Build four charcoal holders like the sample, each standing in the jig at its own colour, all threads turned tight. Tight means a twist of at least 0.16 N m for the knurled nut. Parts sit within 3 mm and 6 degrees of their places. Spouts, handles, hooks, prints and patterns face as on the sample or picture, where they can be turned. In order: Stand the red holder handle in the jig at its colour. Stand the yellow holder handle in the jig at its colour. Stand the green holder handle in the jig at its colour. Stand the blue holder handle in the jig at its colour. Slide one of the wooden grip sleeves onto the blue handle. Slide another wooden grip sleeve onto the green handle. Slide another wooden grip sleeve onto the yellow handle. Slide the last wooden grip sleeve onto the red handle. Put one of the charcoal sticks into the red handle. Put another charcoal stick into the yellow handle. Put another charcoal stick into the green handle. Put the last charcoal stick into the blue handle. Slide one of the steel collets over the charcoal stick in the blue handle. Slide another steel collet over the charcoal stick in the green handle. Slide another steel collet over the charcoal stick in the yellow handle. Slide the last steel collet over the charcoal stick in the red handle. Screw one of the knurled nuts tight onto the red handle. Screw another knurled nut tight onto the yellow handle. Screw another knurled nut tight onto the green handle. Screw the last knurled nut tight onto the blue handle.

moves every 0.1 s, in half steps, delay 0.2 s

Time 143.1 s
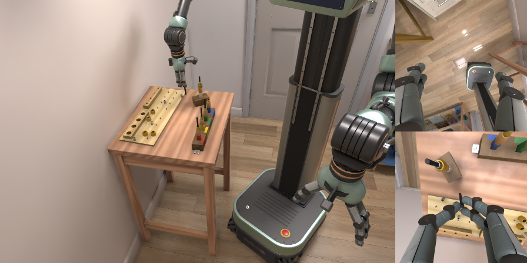C541 R471681543505600506497506400000t500491646i512509647m488506646e496565586 L563650341500600500427500568126t500575645i512426647m488426647e614609400

R570460443490470501500
R560462453490476501500
R551466461492480500500
R541470471494484500500
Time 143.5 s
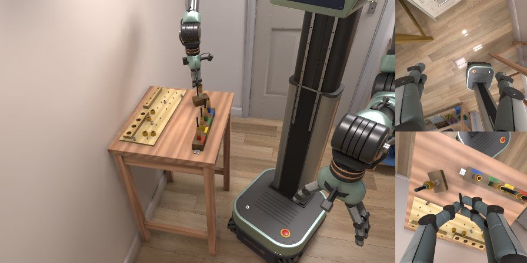C541 R487674529502600501523500403000t500491646i512509647m488506646e496562587 L563650341500600500427500568126t500575645i512426647m488426647e614609400

R531478478494490500500
R519492487497494500500
R510506496
R507510499
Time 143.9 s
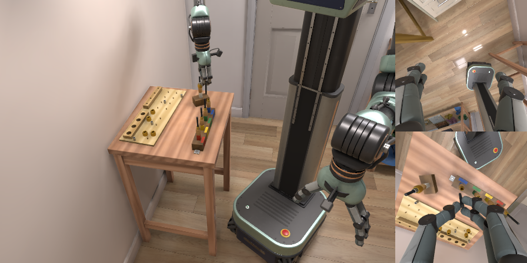C541 R495667522501600496534496406000t500491646i512509647m488506646e497561588 L563650341500600500427500568126t500575645i512426647m488426647e614609400

R504508501
R501504501
R500502500
hold
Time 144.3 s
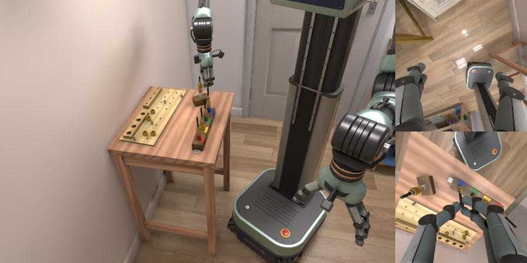C541 R497669521502600496535496407000t500491646i512509647m488506646e505568590 L563650341500600500427500568126t500575645i512426647m488426647e614609400

hold
hold
hold
hold
hold
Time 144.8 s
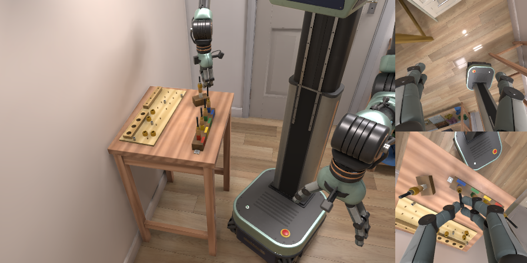C541 R497670521502600496535496407000t500491646i512509647m488506646e506569590 L563650341500600500427500568126t500575645i512426647m488426647e614609400

hold
R501500501
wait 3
R501508504497500497500
R501518507494500494500
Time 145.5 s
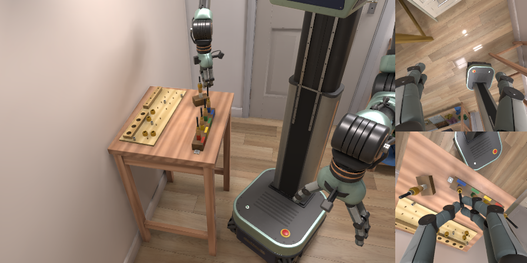C541 R497670521502600496535496407000t500491646i512509647m488506646e506569590 L563650341500600500427500568126t500575645i512426647m488426647e614609400

R503518506
R503512503499500499500
R503510500
R503508500
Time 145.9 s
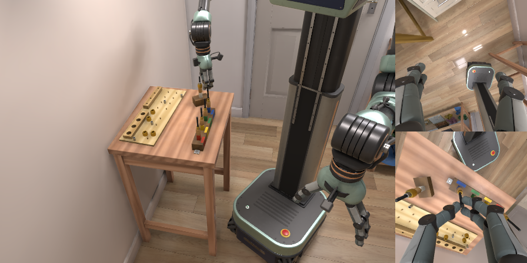C541 R497673522504600494535492407000t500491646i512509647m488506646e508570590 L563650341500600500427500568126t500575645i512426647m488426647e614609400

R503504500
hold
hold
R500510503
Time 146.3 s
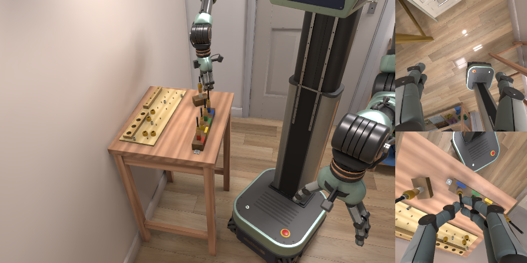C541 R497675522505600493535492407000t500491646i512509647m488506646e512574590 L563650341500600500427500568126t500575645i512426647m488426647e614609400

R501520501
R503522500
R503516500
R501508501
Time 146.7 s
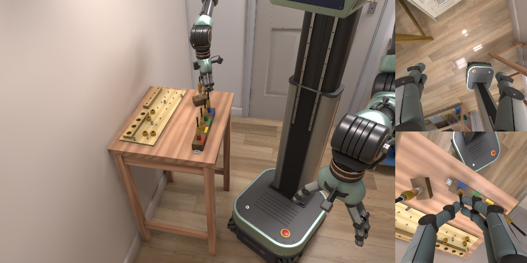C541 R497677522505600494535492407000t500491646i512509647m488506646e516577590 L563650341500600500427500568126t500575645i512426647m488426647e614609400

hold
hold
hold
Rt500501500
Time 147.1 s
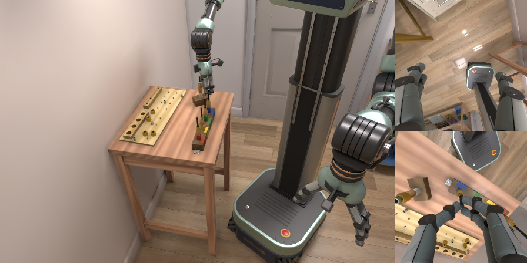C541 R497680522505600493535492407000t500491646i512509647m488506646e519580589 L564650341500600500427500568126t500575645i512426647m488426647e614609400

R503496500t500501500i500499500
R503494500t500498500i500502500m500502500
R501492501t500497500i500503500m500503500
R501484501t500496500i500504500m500505500
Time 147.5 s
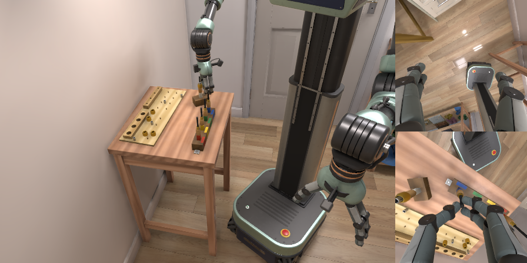C541 R497680522505600493535492407000t500491646i512510647m488506646e519580589 L563650341500600500427500568126t500575645i512426647m488426647e614609400

R500474500t500493500i500506500m500507500
R487466498500504500500t500495500i500503500m500506500
R472466494500508500500i500502500
R444480488501516499500
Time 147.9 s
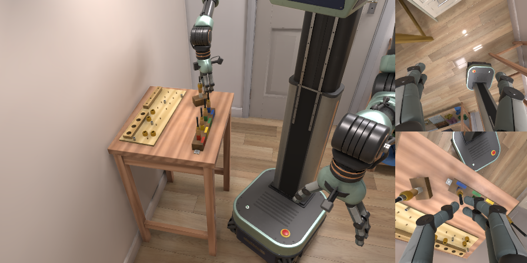C541 R496676522505600494535492407009t500487646i512514647m488511646e514576590 L563650341500600500427500568126t500575645i512426647m488426647e614609400

R418496485503524500500
R403508489501530501500
R400516495501534501500
R404526505501538501500
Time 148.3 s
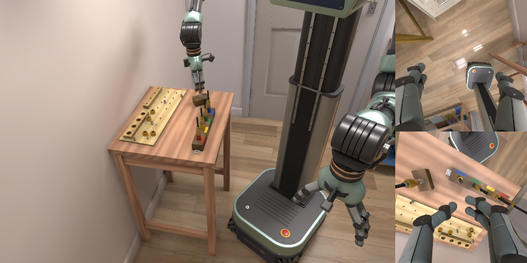C541 R484672520504600494524493403014t500484646i512516647m488515646e501570587 L563650341500600500427500568126t500575645i512426647m488426647e614609400

R411534518501542501500
R419542537501548504500
R437546556501550504500
R464550575500548503500
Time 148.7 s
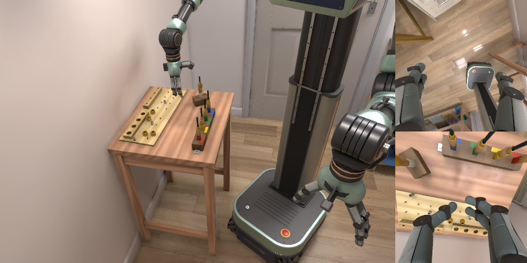C541 R463678521503600494495495400015t500484646i512516647m488515646e501581581 L563650341500600500427500568126t500575645i512426647m488426647e614609400

R486552589500548503500
R508548593500542503500
R522542594500538503500
R530540594501534501500
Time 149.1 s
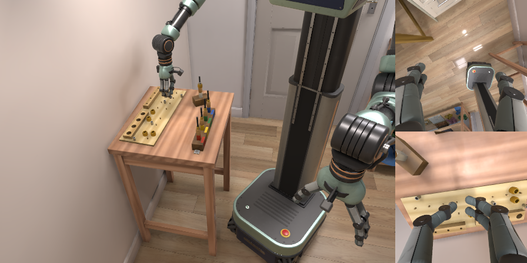C541 R453689536499600495460495409015t500484646i512516647m488515646e502583580 L563650341500600500427500568126t500575645i512426647m488426647e614609400

R536538588501528501500
R537534575500522503500
R533530563499518501500
R524522541500512500500
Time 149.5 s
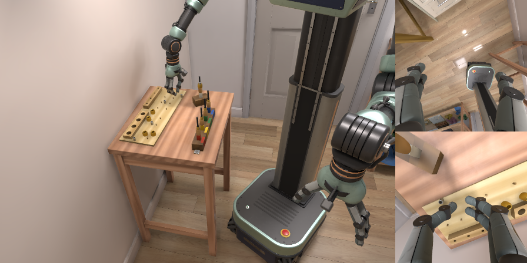C541 R459698555497600495438494422015t500484646i512516647m488515646e507581584 L563650341500600500427500568126t500575645i512426647m488426647e614609400

R515516524500506500500
R507508510501502501500
hold
hold
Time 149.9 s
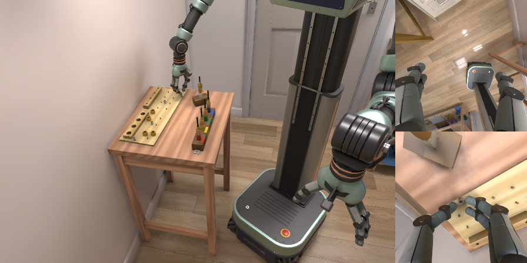C541 R464704565496600495431494428015t500484646i512516647m488515646e511582585 L563650341500600500427500568126t500575645i512426647m488426647e614609400

hold
R503498500
R503504500
R501516499
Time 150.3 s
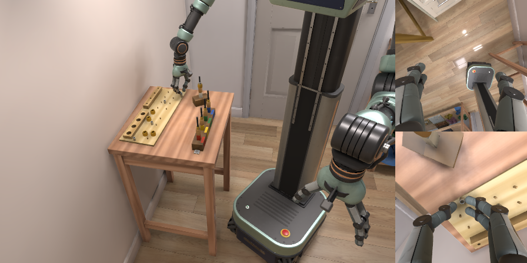C541 R464704565495600496431494428015t500484646i512516647m488515646e512583585 L563650341500600500427500568126t500575645i512426647m488426647e614609400

R500522497
R501520499
R503512500
hold
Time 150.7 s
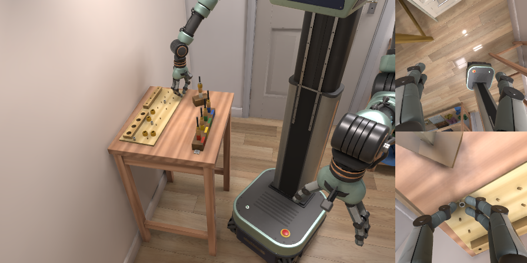C541 R464708565496600496431494428015t500484646i512516647m488515646e513587583 L563650341500600500427500568126t500575645i512426647m488426647e614609400

hold
R501498501
hold
Rt500506500i500495500m500496501
hold
Rt500506500i500494500m500495500
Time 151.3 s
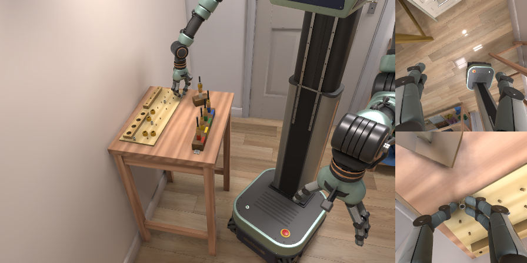C541 R464709565496600496431494428014t500484646i512516647m488515646e514589582 L563650341500600500427500568126t500575645i512426647m488426647e614609400

Rt500506500i500494500m500494500
Rt500506500i500494500m500494500
Rt500502499i500497499m500499499
Rt500502498m500498498
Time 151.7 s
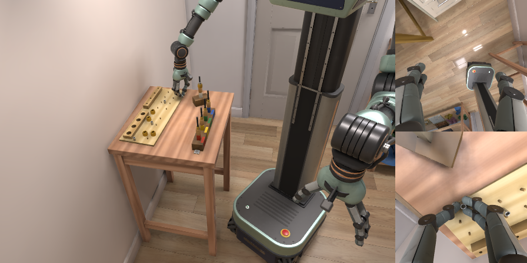C541 R464709565496600496431494428001t500491646i512509647m488510647e514589582 L563650341500600500427500568126t500575645i512426647m488426647e614609400

hold
R501492501i500499499
R501480501
R503470486499496499500
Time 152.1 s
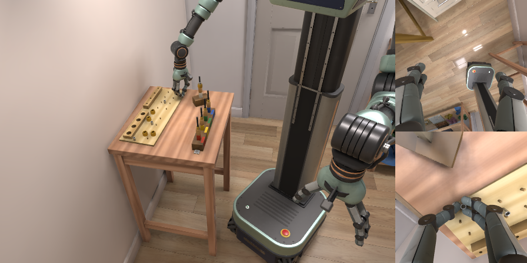C541 R464709565496600496431494428001t500491646i512508647m488509646e514588582 L563650341500600500427500568126t500575645i512426647m488426647e614609400

R502466462497488500500
R506458441499478499500
R519450428501470499500
R530444423503464500500
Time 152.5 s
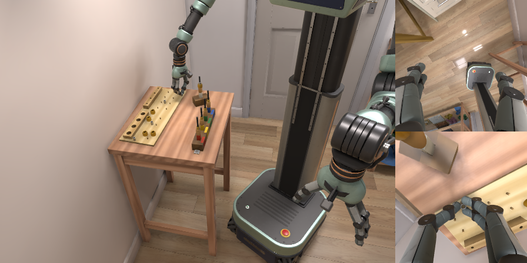C541 R464703560496600495435493424001t500491646i512509647m488509646e512584584 L563650341500600500427500568126t500575645i512426647m488426647e614609400

R543442424503462500500
R550440428503464500500
R554442435501468499500
R560440438500468500500
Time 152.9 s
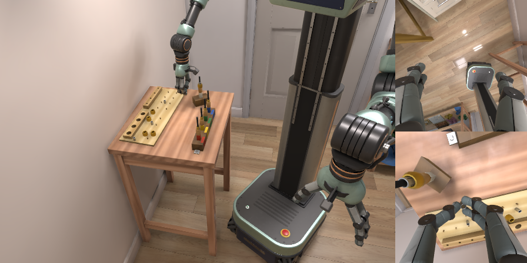C541 R471691543498600496458496409001t500491646i512509647m488509646e508576588 L563650341500600500427500568126t500575645i512426647m488426647e614609400

R563440441499470501500
R567440446499474501500
R568440450499476501500
R563448461497480500500
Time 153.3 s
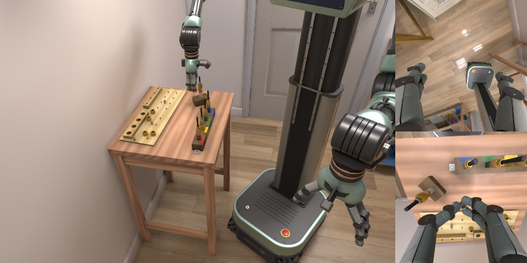C541 R483679530498600496480496402001t500491646i512509647m488509646e503568589 L563650341500600500427500568126t500575645i512426647m488426647e614609400

R554460472497486497500
R541478485
R523496495
R511506500499500499500
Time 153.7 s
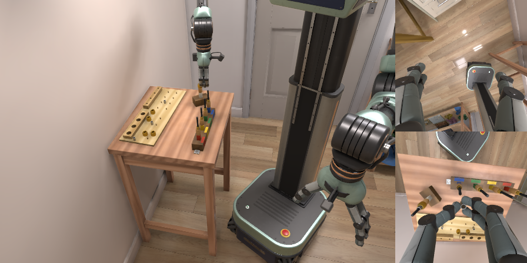C541 R496669522498600494493494400001t500491646i512509647m488509646e501564590 L563650341500600500427500568126t500575645i512426647m488426647e614609400

R507506501
R503504500499500499500
hold
hold
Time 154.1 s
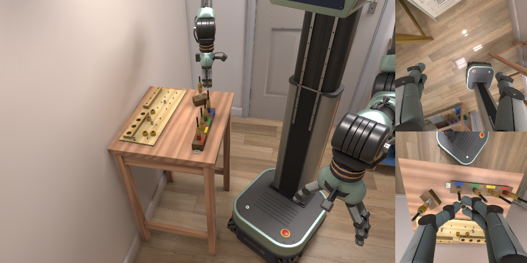C541 R498670522499600494493494400001t500491646i512509647m488509646e507567591 L564650341500600500427500568126t500575645i512426647m488426647e614609400

hold
hold
R501508507
R501520510
R503522509501500501500
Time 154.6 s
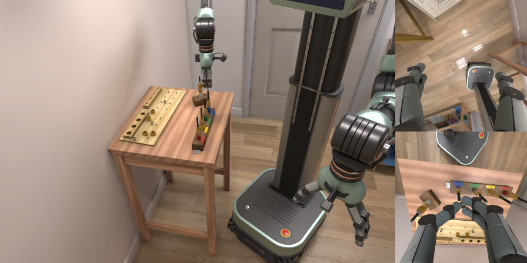C541 R498670521500600494493494400001t500491646i512509647m488509646e507568591 L563650341500600500427500568126t500575645i512426647m488426647e614609400

R501520504
R501526501
R501534501
R501538501
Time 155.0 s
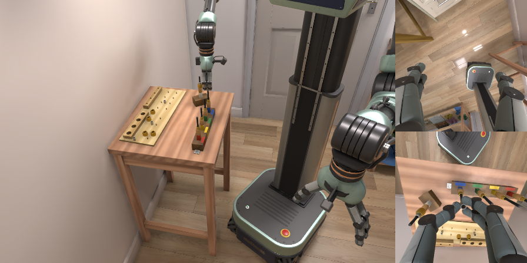C541 R498675523499600494493494400001t500491646i512509647m488509646e515574591 L563650341500600500427500568126t500575645i512426647m488426647e614609400

R503538500
R503528500500500500500
R503518500
R501508501
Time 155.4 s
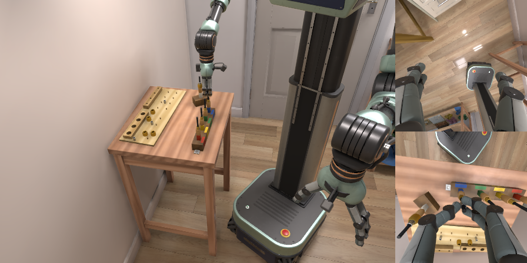C541 R498683523499600494493494400001t500491646i512509647m488509646e527584588 L563650341500600500427500568126t500575645i512426647m488426647e614609400

hold
hold
hold
hold
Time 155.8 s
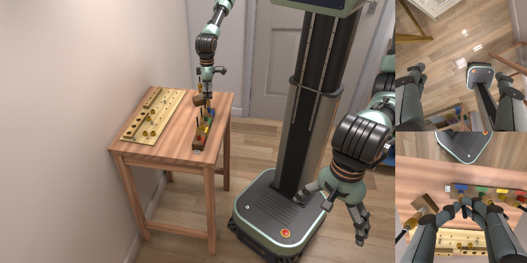C541 R498685523500600494493494400001t500491646i512509647m488509646e530586587 L563650341500600500427500568126t500575645i512426647m488426647e614609400

R501498499m500499500
Rt500499500i500501500m500501500
R500500497t500493500i500506500m500506500
R500500497t500490500i500509500m500509500
